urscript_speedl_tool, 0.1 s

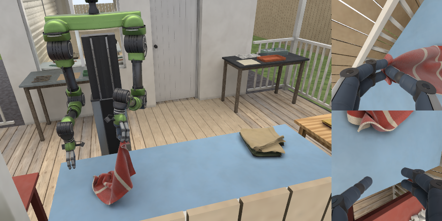R -585 911 1114, 12 87 -48, 21 -50 -84, 50, tips 0 -34 146, 12 33 147, -12 32 147. L -243 685 1023, 22 63 -74, -58 70 42, 0, tips 0 6 142, 12 -7 144, -12 -6 144. Base. Camera 1857, -2 45 89, 100 4 0

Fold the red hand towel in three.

speedl(in_tool([0.000, 0.000, 0.000, 0.00, 0.00, 0.00]), a=5) # right
rq_move(154) # right
set_thumb([0.000, 0.000, 0.000]) # right
set_index([0.000, 0.000, 0.000]) # right
set_middle([0.000, 0.000, 0.000]) # right
speedl(in_tool([0.039, -0.121, -0.054, 0.32, 0.21, 0.35]), a=5) # left
rq_move(254) # left
set_thumb([0.000, 0.000, 0.000]) # left
set_index([0.000, 0.000, 0.000]) # left
set_middle([0.000, 0.000, 0.000]) # left
set_base([0.000, 0.000, 0.00])
